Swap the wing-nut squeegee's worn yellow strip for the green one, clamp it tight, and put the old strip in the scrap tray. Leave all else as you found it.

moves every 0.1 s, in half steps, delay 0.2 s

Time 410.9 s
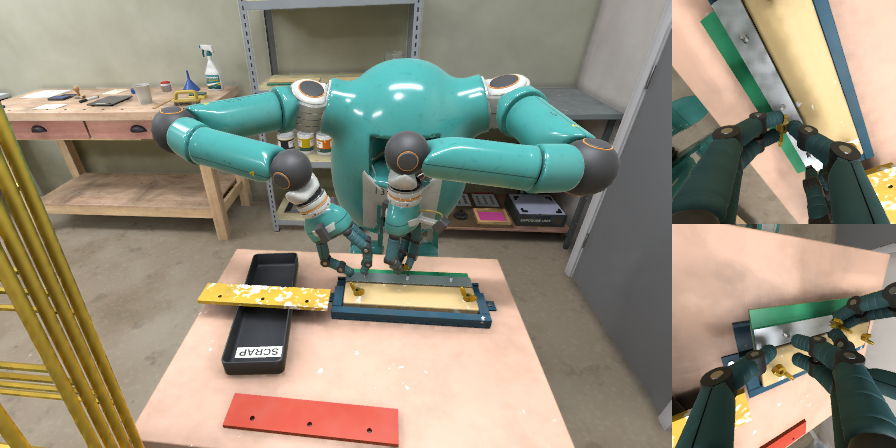C532 R507614395546588495588453491016t500483645i512516647m488516646e416555435 L529613395501600502441502419005t500512646i512492646m488489646e602563393

hold
hold
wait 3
L510504493
L521506489
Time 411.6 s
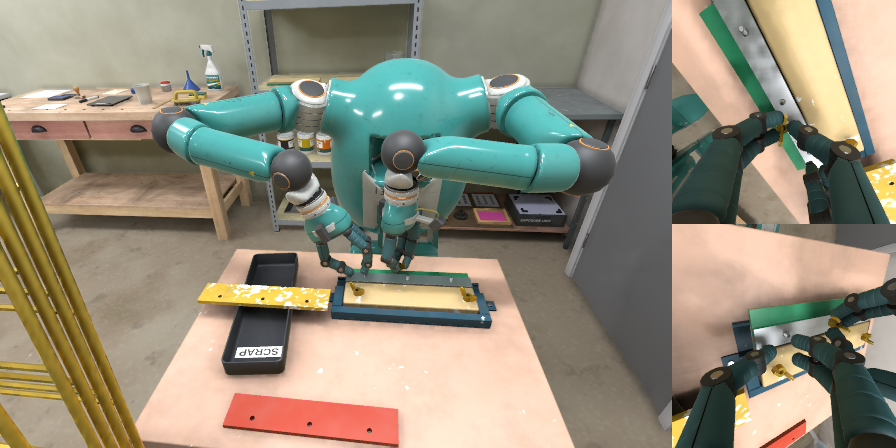C532 R507615395546588495588453491016t500483645i512516647m488516646e416555435 L528613395501600502441502419005t500512646i512492646m488489646e601563393

L523510488499500503500
L520512490
L510510493
L502506499
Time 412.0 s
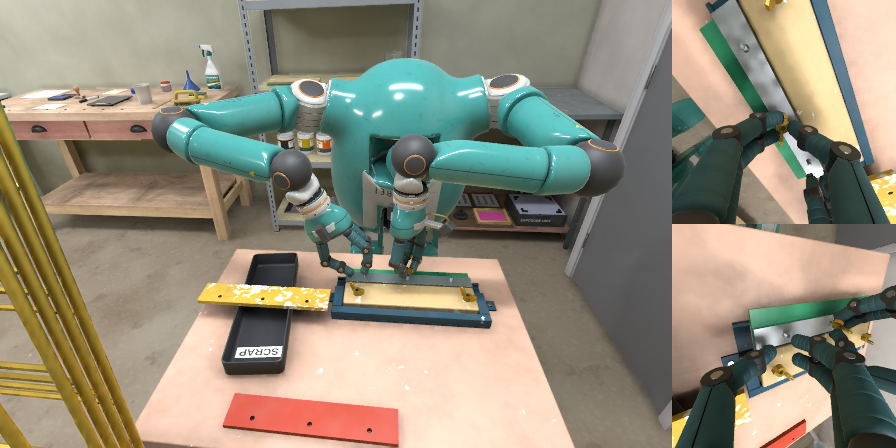C532 R507615395546588495588453491016t500483645i512516647m488516646e416555435 L532615393500600501441501419005t500512646i512492646m488489646e605564394

L498504501t500490496i500504499
L497504499
L499502498
L502502499
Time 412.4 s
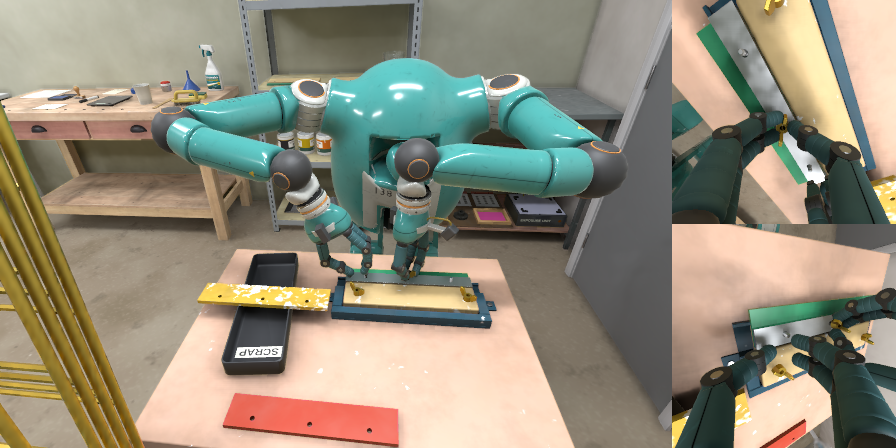C532 R507615395546588495588453491016t500483645i512516647m488516646e416555435 L532616393500600501441501419005t500512646i512491647m488489646e607565394

hold
L504500502
L502500503
L498500504
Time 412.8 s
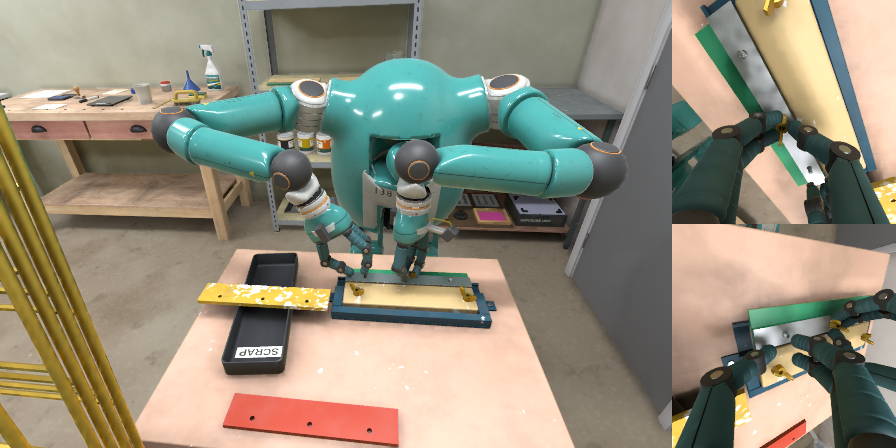C532 R507615395546588495588453491016t500483645i512516647m488516646e416555435 L532617393500600501441501419005t500512646i512491647m488489647e607565394

L496500500
L496500498
L501500497
L503498498i500506498
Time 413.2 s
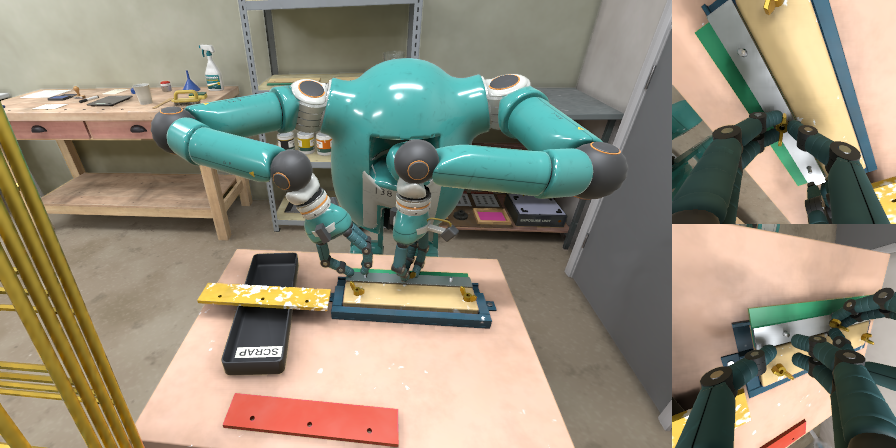C532 R507615395546589495588453491016t500483645i512516647m488516646e416555435 L532617393500600501441501419005t500512646i512491647m488489647e606565394

L504498500
L502498503
L499498503
L497500502
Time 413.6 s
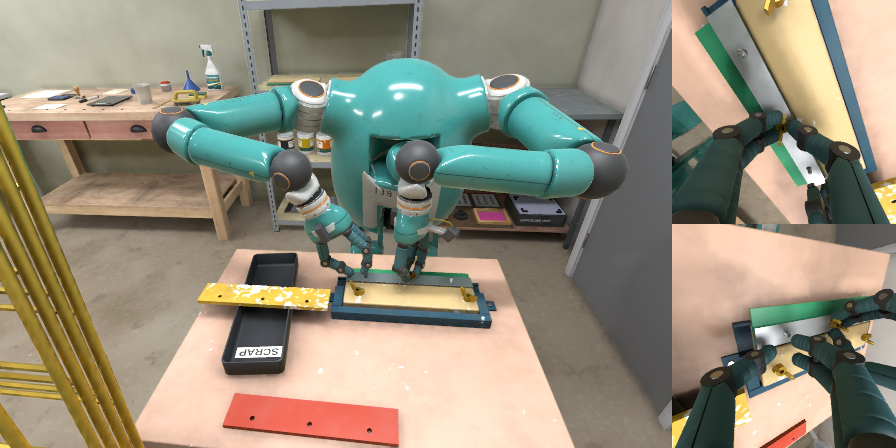C532 R507615395546588495588453491016t500483645i512516647m488516646e416555435 L533617393500600501441501419005t500512646i512491647m488489647e607565394

hold
L498502501
L500502500
hold
hold
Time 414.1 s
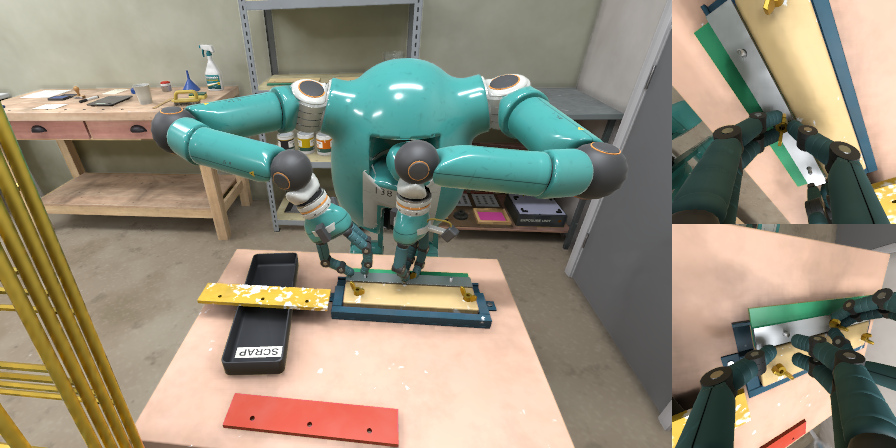C532 R507615395546589495588453491016t500483645i512516647m488516646e416555435 L533617393500600501441501419005t500512646i512491647m488489647e607565394

R500508500 L500502500t500495498i500503499m500505498
R500516500 L500504500501500497500t500501500i500501500m500501500
R500518500 Lt500502500i500498500m500498500
R499514498 L498502504t500503500i500497500m500497500
L495500522t500503500i500495500m500496500
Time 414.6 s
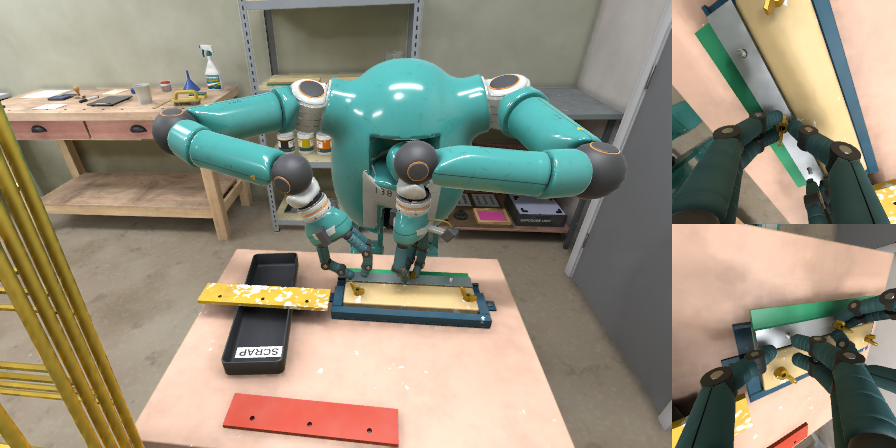C532 R507617395546588495588453491015t500484645i512516647m488516646e416556435 L533617393501600502441502419006t500513646i512491647m488489647e606565394

Rt500496502 L496496541t500507500i500489500m500492500
L506494551t500514499i500484499m500487500
Rt500494503 L520496549t500513498i500487499m500489500
Rt500493503 L539500527t500510498
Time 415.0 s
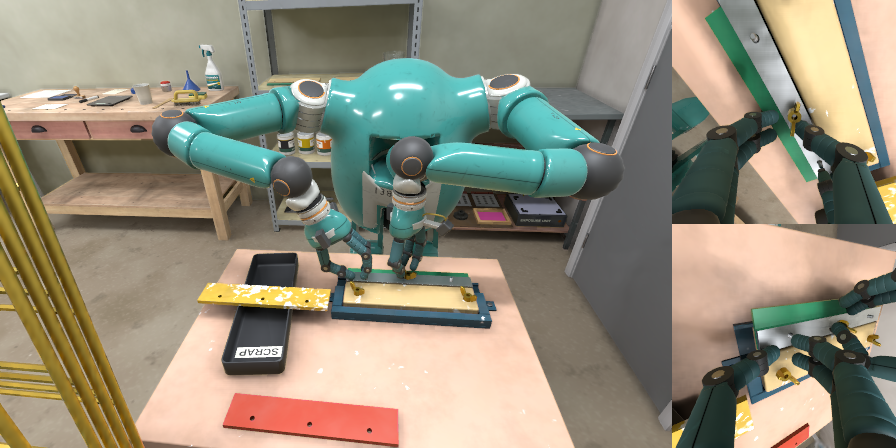C532 R507618394546588495588453491012t500487644i512516647m488516646e416556435 L532617399501600501441502419020t500521647i512484647m488483647e605566394

Rt500492503 L550500501500500500500t500504498i500497500
Rt500491503 L540500469t500500499
L520500446t500498499
Rt500490503 L486502449t500497501
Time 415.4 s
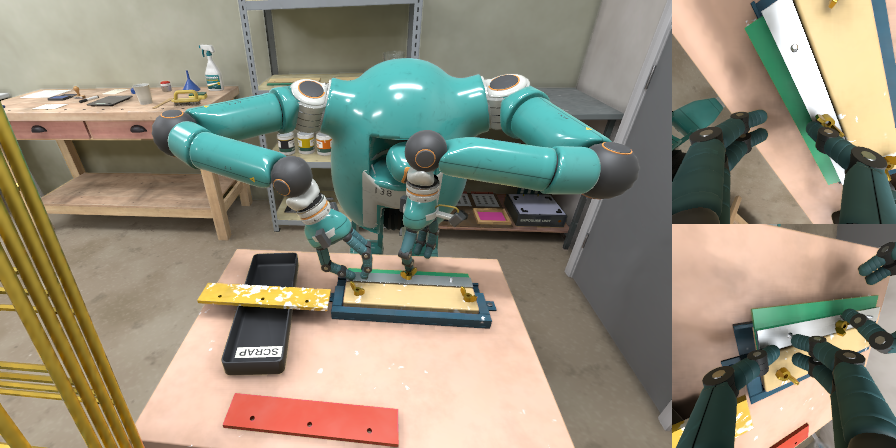C532 R507617394547588495588453491012t500487644i512516647m488516646e416556435 L540617403501600501441502419042t500533645i512474647m488474647e612566395

L458502465t500498501
Rt500490503 L447500499
Rt500489504 L455500529t500499501
L484500546
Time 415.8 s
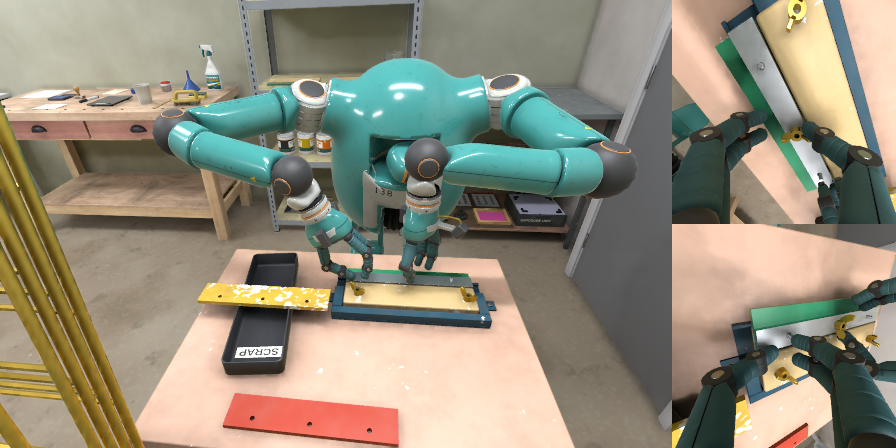C532 R507617394546588495588453491013t500485644i512516647m488516646e416556435 L536617394501600502441502419037t500528645i512473647m488474647e611565394

Rt500488504 L515500550
L540500529t500498500
Rt500488503 L552500500t500497500
Rt500487503 L541500468
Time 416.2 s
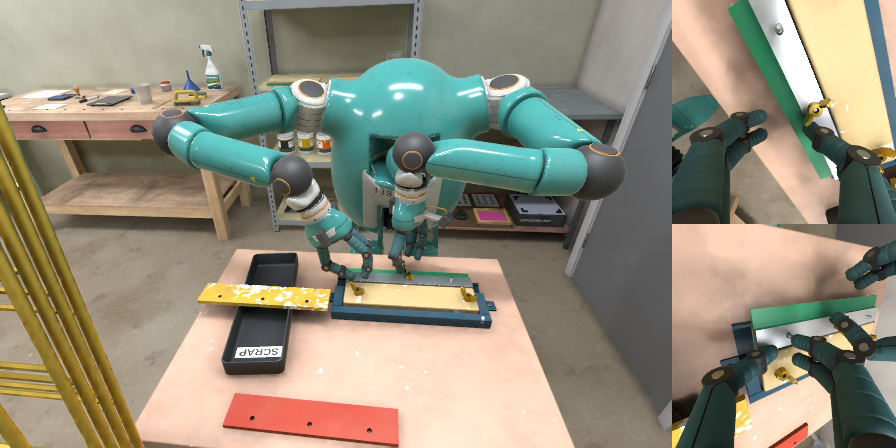C532 R507617394547588495588453491014t500485645i512516647m488516646e416556435 L535617404501600501441502419038t500529646i512473647m488474647e607566394

L518502450t500497500
L484502453
Rt500488504 L458500468
Rt500488504 L448500498t500502500
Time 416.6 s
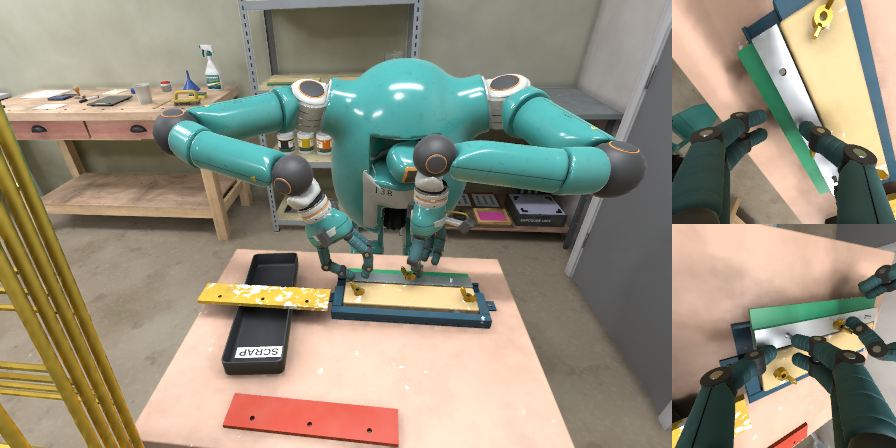C532 R507617394547588495588453491015t500484645i512516647m488516646e416556435 L541617397501600501441502419034t500525645i512473647m488474647e615566395

L455502529t500503500
Rt500487504 L482502550
L514500551t500501500
L540500529
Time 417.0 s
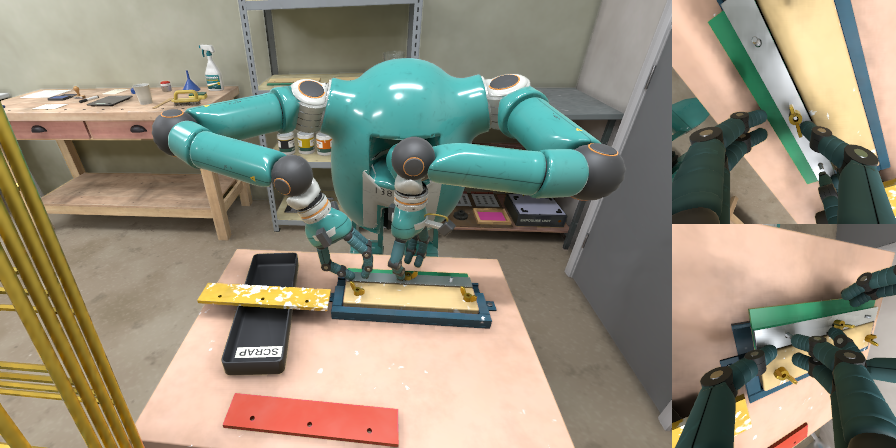C532 R507617394547588495588453491015t500484645i512516647m488516646e416556435 L532617399501600501441502419036t500527646i512473647m488474647e606566394

L552500500
L540500469t500498500
L518500450
Rt500487503 L483502451t500499500
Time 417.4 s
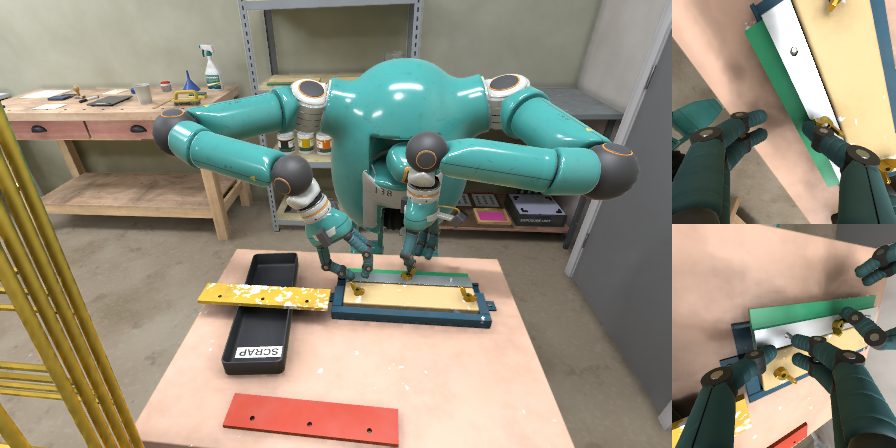C532 R507617394547588495588453491015t500483645i512516647m488516646e416556435 L540617403501600501441501419037t500528646i512473647m488474647e612566395

L458502468
L450500499t500502500
L455500529
L481502548t500502500
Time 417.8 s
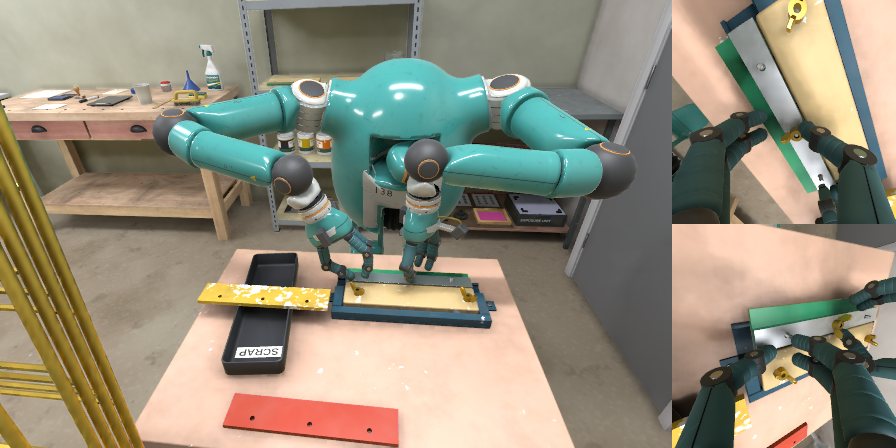C532 R507617394547588495588453491016t500483645i512516647m488516646e416556435 L536617394501600501441502419034t500525645i512473647m488474647e611566394

L514500551
Rt500488503 L540500529
L552502500
L541502471t500498500
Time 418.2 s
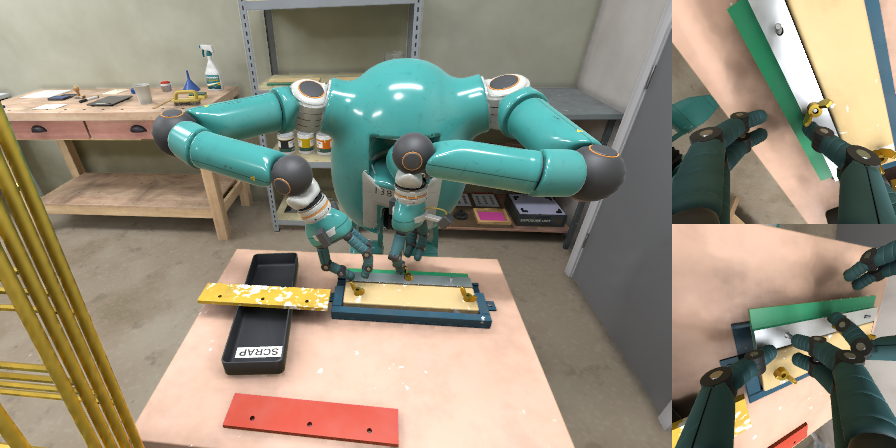C532 R507617394547588495588453491016t500483645i512516647m488516646e416556435 L535617404501600501441501419038t500529646i512473647m488474647e607567394

L518500450t500497500
L484500453t500499500
L458502468
L452502495t500502500
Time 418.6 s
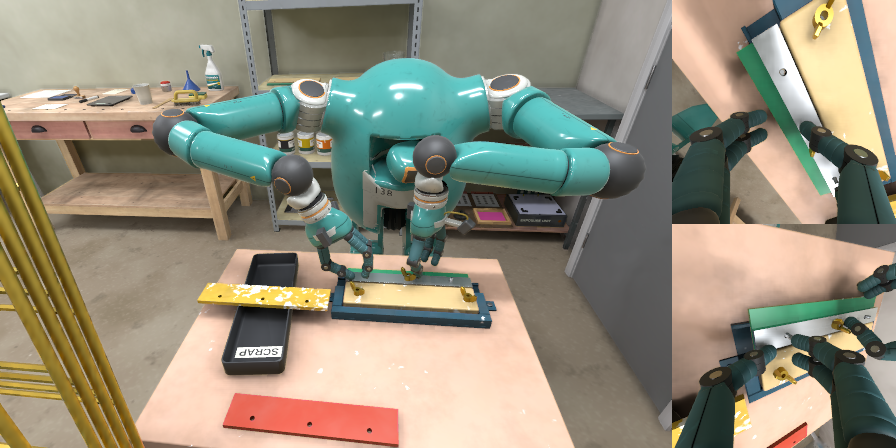C532 R507617394547588495588453491016t500483645i512516647m488516646e416556435 L541617397501600501441502419034t500525645i512473647m488474647e615566395

L460500519
Rt500489504 L477500531t500502500
L492500529t500501500
L496502505
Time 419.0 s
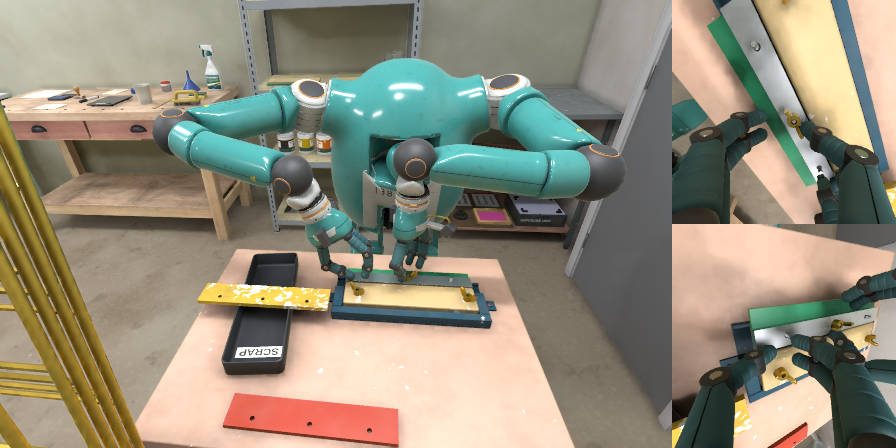C532 R507617394547588495588453491016t500483645i512516647m488516646e416556435 L532617397501600501441502419036t500527645i512473647m488474647e606566394

L496502483
Rt500489503 L498500482
Lt500499500
hold
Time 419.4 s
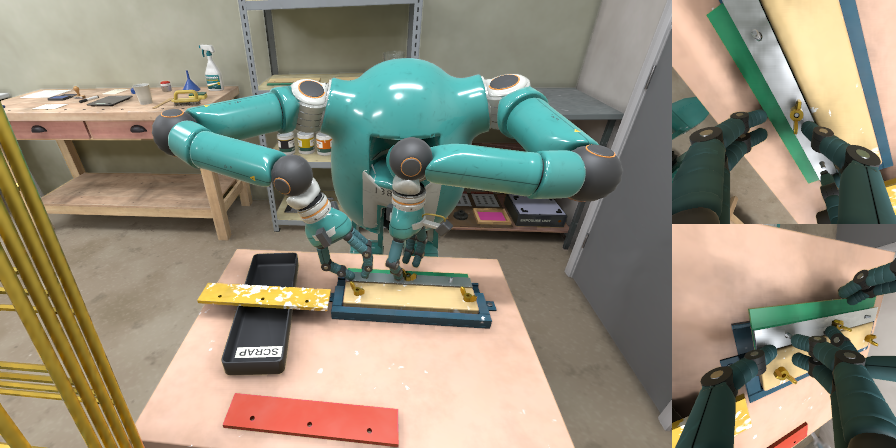C532 R507617394547588495588453491015t500484645i512516647m488516646e416556435 L532618397501600501441502419037t500528645i512473647m488474647e605567394

L499500498
R498508501t500484503i500504500m500504501 L499498498t500496500i500504500m500504500
R498498501t500481502i500506500m500506500 L499488498t500498499i500502499m500503499
R497484499500498500500t500481502 L504476495t500494499i500505499m500505499
R496472493497486507500t500484501 L522466483500508500500t500499500i500501500m500501500
R499464484495472515500 L543464467500518500500t500497500i500502500m500502500
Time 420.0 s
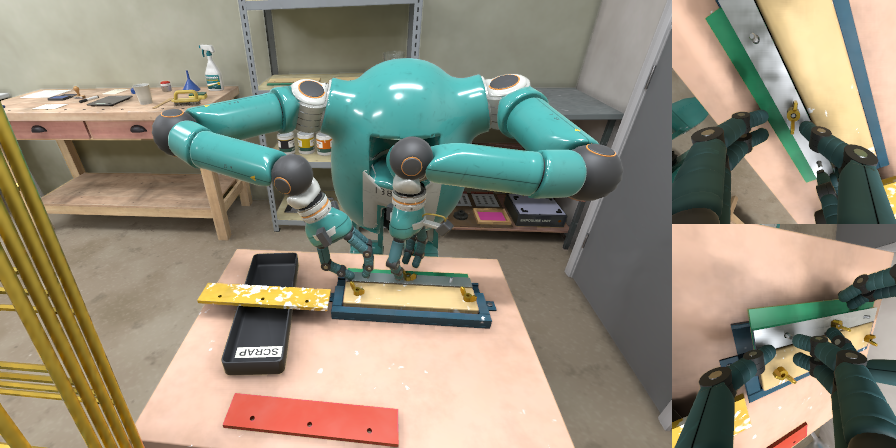C532 R507616394547588495588453491022t500480646i512518647m488519647e416556435 L532616397501600501441502419032t500525645i512475647m488476647e605566394

R502472477492456524500t500506499 L568478447500528500500t500500501i500501501m500500501
R504488476489442531500t500511499 L583494437502534499500t500498500i500502500m500502500
R503498472488434536500t500511499e559482440 L581502438503534501500t500501500i500499500m500499500
R502498470488434536500t500507499e562478445 L570502446501530502500t500501500i500501500m500500499
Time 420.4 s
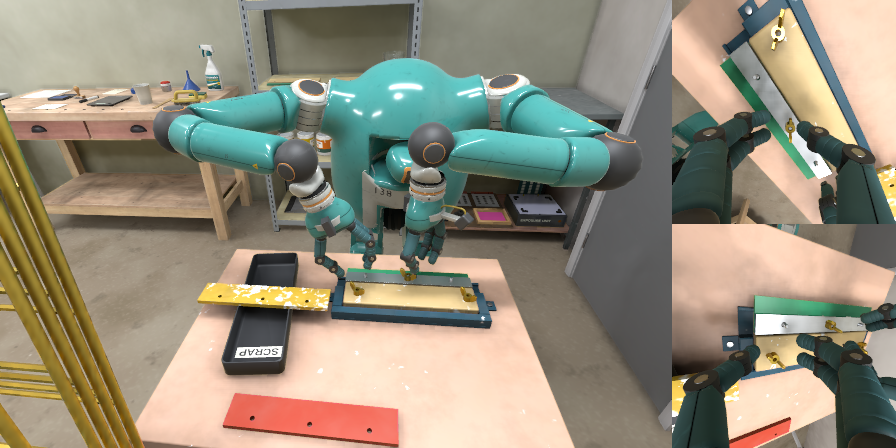C532 R506610392537593500592463512039t500465647i512522647m488522646e421553430 L540610390501600501431501427027t500522645i512478646m488478646e614561395

R500500474488440534500 L548506464500520500500i500500501m500499500
R500500478490448528500 L526508481499510498500i500501500
R499508487493466519500 L510512493i500499500
R500510493497484509500 Li500500499
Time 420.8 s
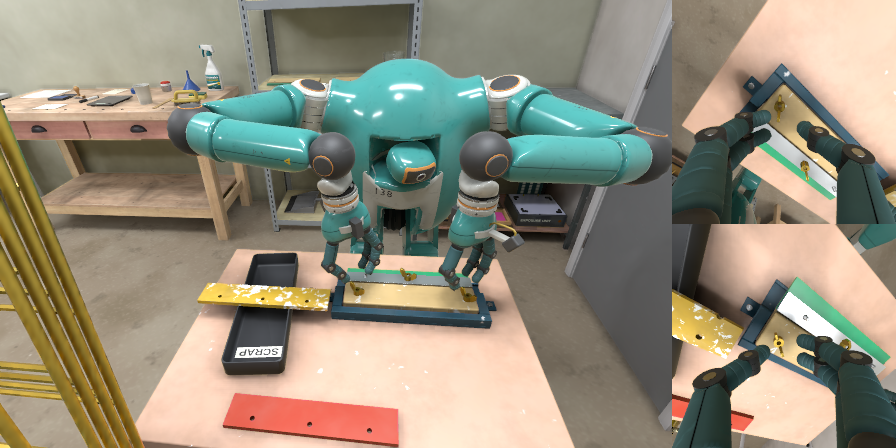C532 R506609385511599503581489557029t500476646i512522647m488522646e434549418 L556610378501600501418501443028t500523645i512478647m488478646e626561398

R501508497
R500504500500498500500 L498500501m500501500
hold
hold
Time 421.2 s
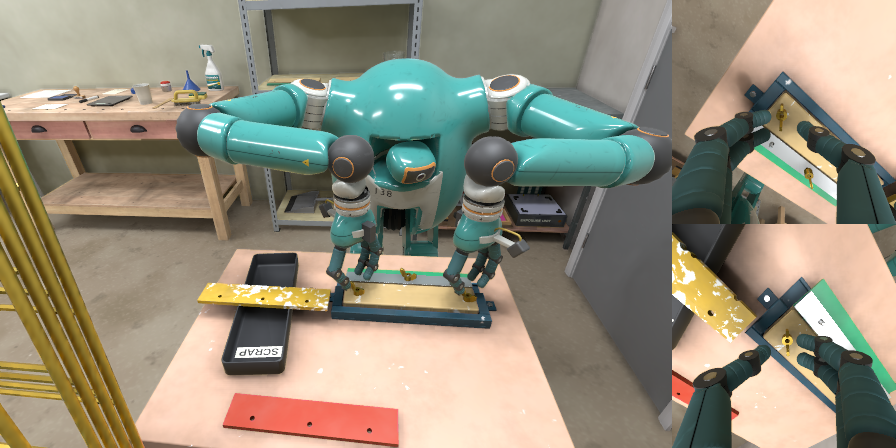C532 R506611383501600501571498571028t500477645i512522647m488522646e438549415 L557611377502600501417502445028t500523645i512478646m488477646e627561398

hold
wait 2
R502508499 L502510499
R503518501 L502518499500502500500
R503526501 L502526499
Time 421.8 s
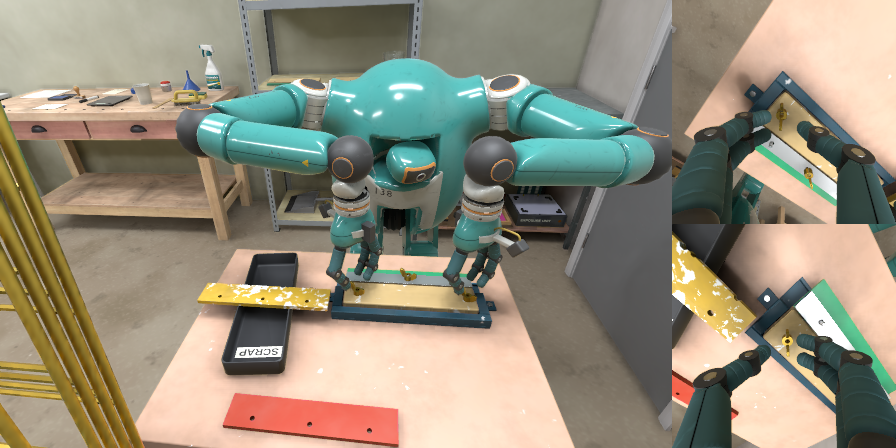C532 R506611383501600501571498571028t500477645i512522647m488522646e438549415 L557611377502600501417502445028t500523645i512478646m488478646e627561398

R501530502 L502530499
R501524502 L502524499
R503514501 L502514499
R502508499 L500508500
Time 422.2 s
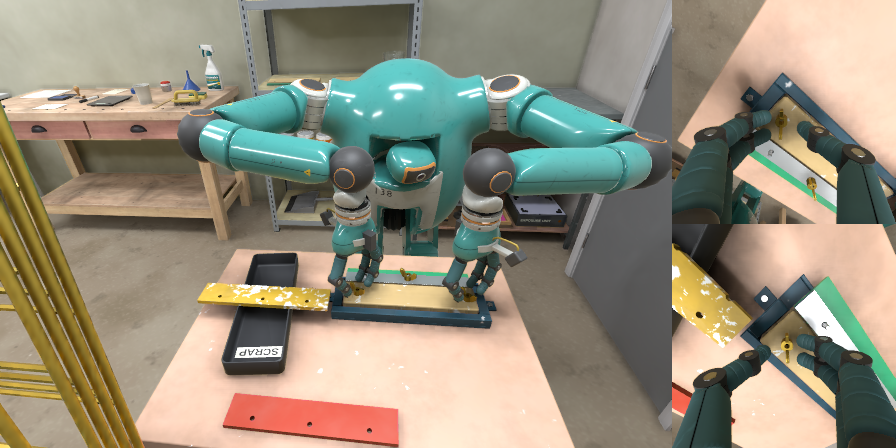C532 R506616384501600501571498571028t500477645i512522647m488522646e438552415 L557616377502600501416502446028t500523645i512478646m488478646e627564398

R500504500
hold
hold
Rt500505500i500495500m500496500 Lt500496500i500504500m500505500
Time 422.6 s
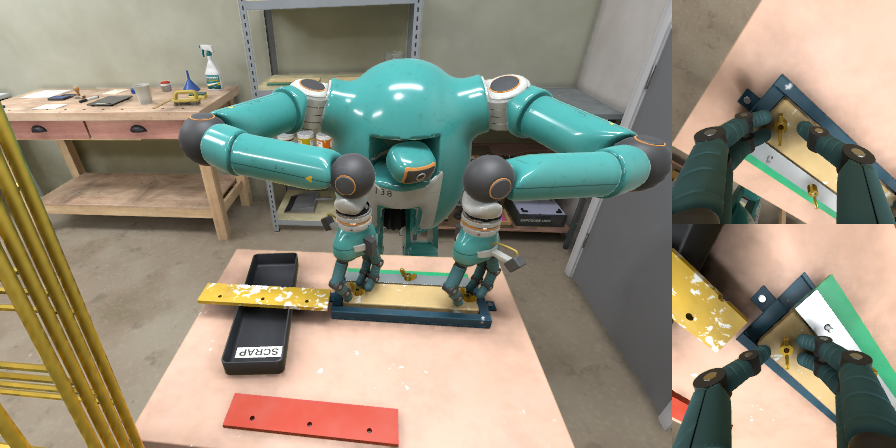C532 R507618384502600501571498571028t500477645i512522647m488522646e438553415 L557618377502600501416502445027t500523645i512478646m488478646e627565399

L500500500
Rt500505500i500495500
R500500500t500505500i500495500m500496500 Lt500496500i500504500m500505500
Rt500505500i500495500m500496500 Lt500496500m500505500
Rt500505500i500495500m500496500 Li500504500
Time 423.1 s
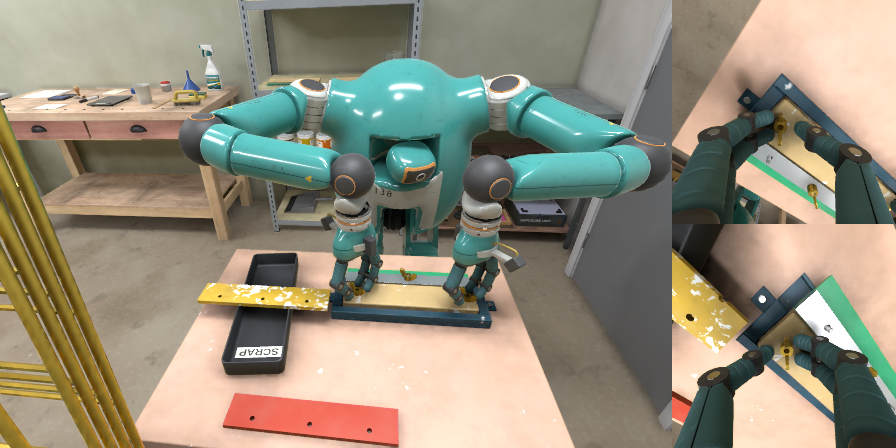C532 R506618384501600501571498571019t500481645i512517647m488518646e438553415 L557618377502600501416502445020t500519645i512482646m488483646e627565399

Rt500505500i500495500m500496500 Lt500496500i500504500m500505500
Rt500505500i500495500m500496500 Lt500496500m500505500
Rt500505500i500495500m500496500 Li500504500m500505500
Rt500499500i500499500m500496501 Lt500496501i500504501m500505500
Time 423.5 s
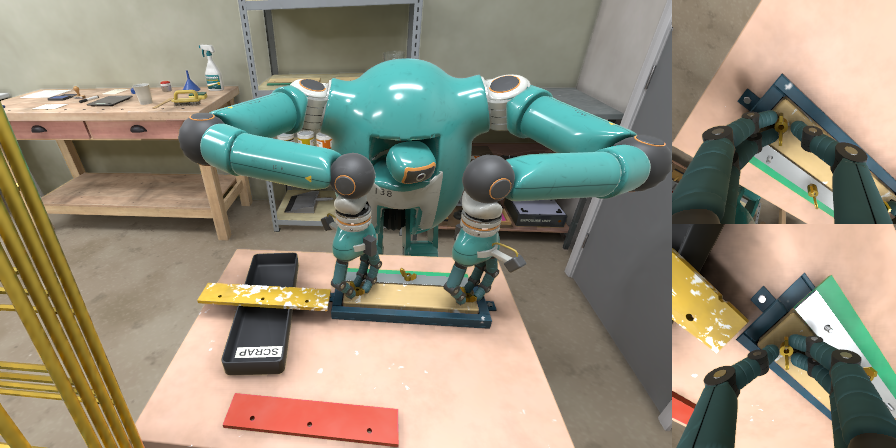C532 R506618384502600501571498571010t500487645i512512647m488514646e438553415 L557618377502600501416502445012t500516645i512485646m488487647e627565399

Rt500503499i500497499m500499500 Lt500501501m500500499
Rt500506497i500495497m500497498 Lt500499500i500499500m500502499
Rt500510496i500493497m500496498 Lt500496498i500502498m500504498
Rt500510496i500493497m500495498 Lt500493497i500504498m500507498
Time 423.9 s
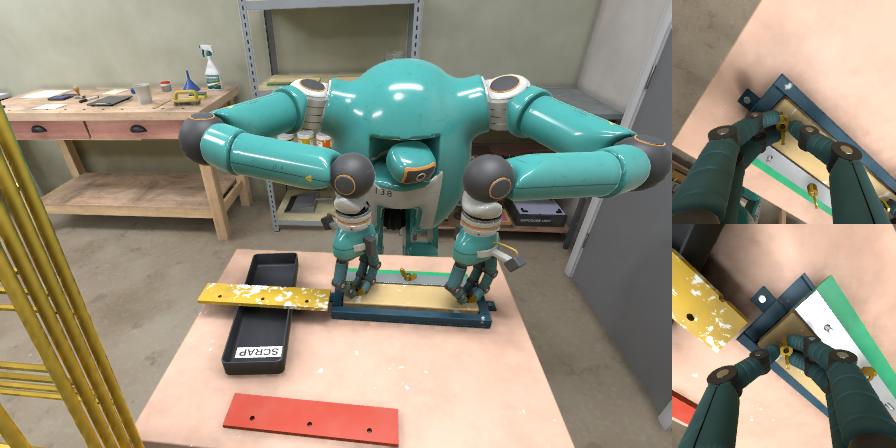C532 R506618384502600501571498571008t500487646i512511647m488512647e438553415 L557618377502600501416502446007t500513646i512488647m488490647e627565399

Lt500491496i500506497m500508497
Rm500494497 Lm500507498
Li500506498
hold
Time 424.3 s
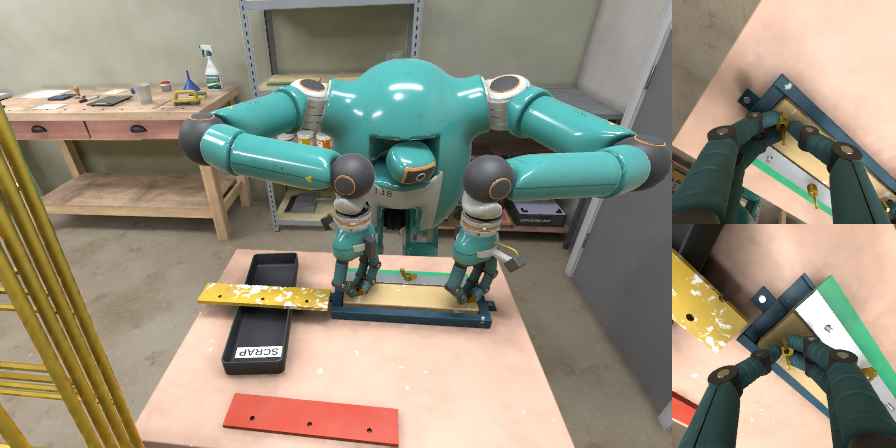C532 R506618384502600501571498571005t500489645i512510647m488512646e438553415 L557618377502600501416502446005t500512645i512488646m488491646e627565399

hold
hold
hold
hold
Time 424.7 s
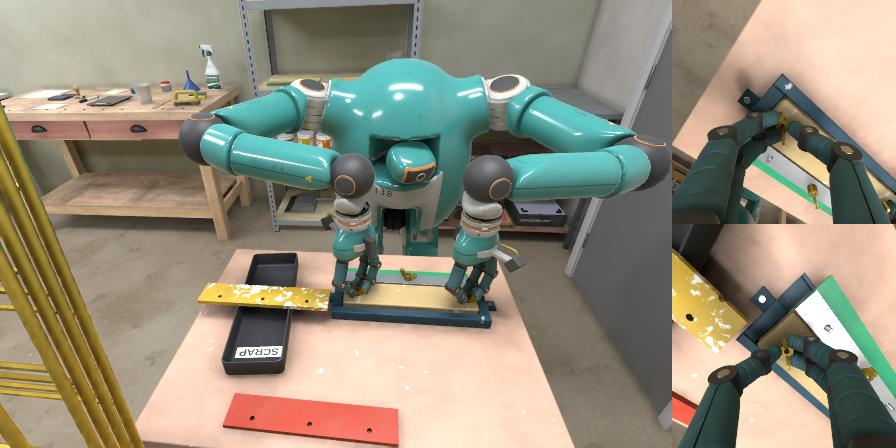C532 R506618384502600501571498571005t500489645i512510647m488512646e438553415 L557618377502600501416502445005t500512645i512488646m488492647e627565399

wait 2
R500488500 L500488500
R501476502500496500500 L499478503500496500500
R507474510498474501500 L496478505500476500500
R512482518498450501500e505486497 L494484509500454500500
R517492522500434500500e507490496 L490490511500440500500
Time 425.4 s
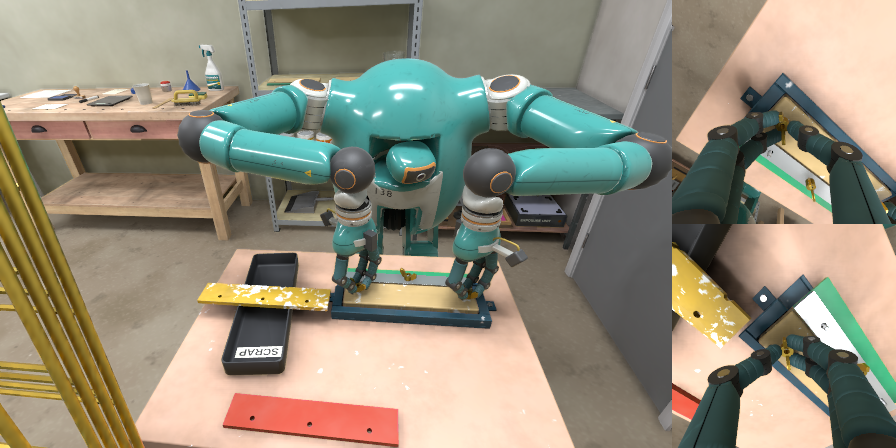C532 R507615384501600501568498573005t500489645i512510647m488512646e438552415 L557615377502600501418502442005t500512645i512488646m488492647e627564398

R517498527501428502500 L490496514500432500500
R517498527501426502500 L490498514500428500500
R519500526500426500500 L490502514499426498500
R519502526500426500500 L488500515499426498500
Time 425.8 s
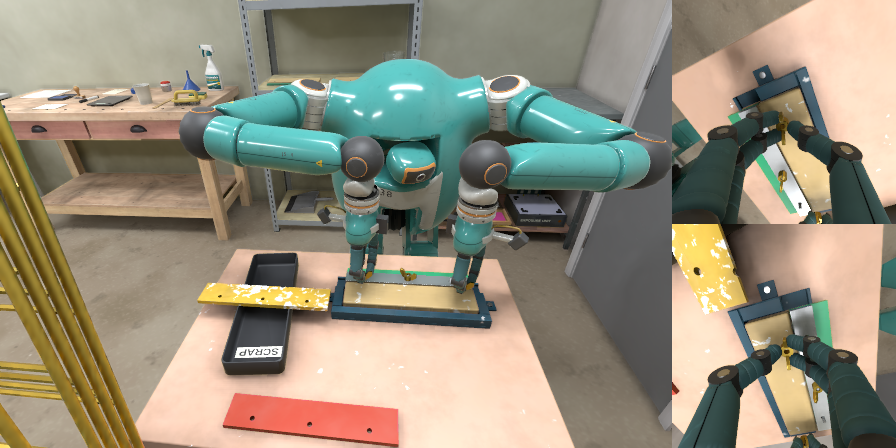C532 R510613389500600501524499597005t500489645i512510647m488512646e440550414 L555613380501600502453502412005t500512645i512488646m488492647e626563398

R517502527500424500500 L488500515500428500500
R517500527500426500500e511498495 L490500514500428500500
R516500525500432500500e511496495 L490500514500428500500
R512500518500450500500 L490500514498430501500
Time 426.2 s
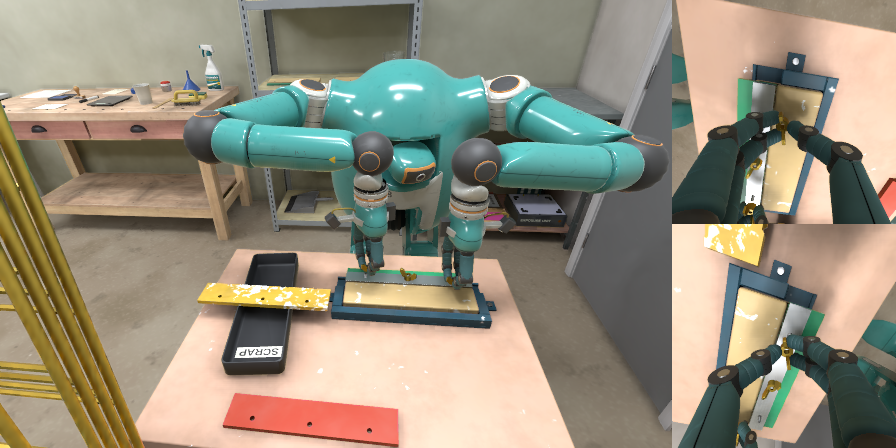C532 R514614395500600501467499594005t500489645i512510647m488512646e442551413 L553613383500600502507502400005t500512645i512488646m488492647e625564398

R508502512500468500500 L489502512500434500500
R504498507500484500500 L493500507500452500500
R501500502 L496500505499470498500
L498500504500484500500
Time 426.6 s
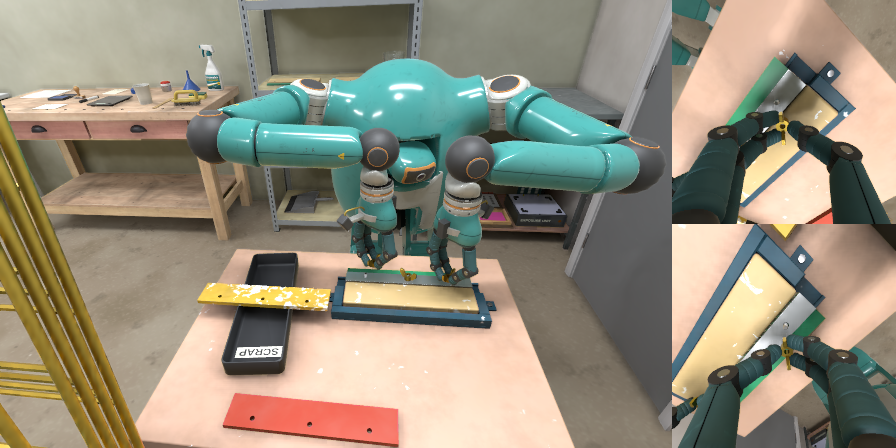C532 R516613399499600501437499578005t500489645i512510647m488512646e444551412 L550613386499600502555502416005t500512645i512488646m488492647e624565397

L498500501500496500500
hold
hold
hold
